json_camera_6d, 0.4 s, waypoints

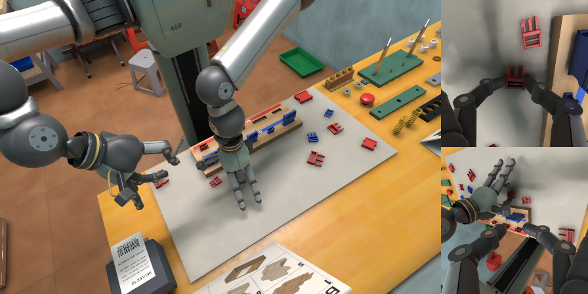R -114 43 509, 60 23 77, -65 70 30, 22, tips 0 -20 145, 23 101 130, 0 19 147, -23 101 131. L 45 79 692, 14 59 80, -35 -73 59, 23, tips 0 22 145, 23 -100 132, 0 -18 146, -23 -98 133. Base. Camera 646, -12 -58 -80
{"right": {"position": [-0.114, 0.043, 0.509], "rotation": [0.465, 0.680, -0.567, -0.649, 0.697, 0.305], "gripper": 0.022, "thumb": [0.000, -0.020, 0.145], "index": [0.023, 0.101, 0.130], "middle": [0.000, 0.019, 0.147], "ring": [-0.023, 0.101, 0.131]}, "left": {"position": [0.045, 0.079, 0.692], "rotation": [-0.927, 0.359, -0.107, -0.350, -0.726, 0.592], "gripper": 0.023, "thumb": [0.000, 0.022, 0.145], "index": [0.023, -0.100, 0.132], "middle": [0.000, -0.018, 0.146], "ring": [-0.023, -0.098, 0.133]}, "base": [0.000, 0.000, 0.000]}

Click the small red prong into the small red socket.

{"right": {"position": [-0.114, 0.043, 0.509], "rotation": [0.465, 0.680, -0.567, -0.649, 0.697, 0.305], "gripper": 0.022, "thumb": [0.000, -0.021, 0.145], "index": [0.023, 0.103, 0.129], "middle": [0.000, 0.019, 0.147], "ring": [-0.023, 0.104, 0.128]}, "left": {"position": [0.050, 0.058, 0.671], "rotation": [-0.992, 0.098, 0.075, -0.033, -0.796, 0.604], "gripper": 0.008, "thumb": [0.000, 0.009, 0.140], "index": [0.023, -0.089, 0.139], "middle": [0.000, 0.003, 0.138], "ring": [-0.023, -0.086, 0.141]}, "base": [0.000, 0.000, 0.000]}
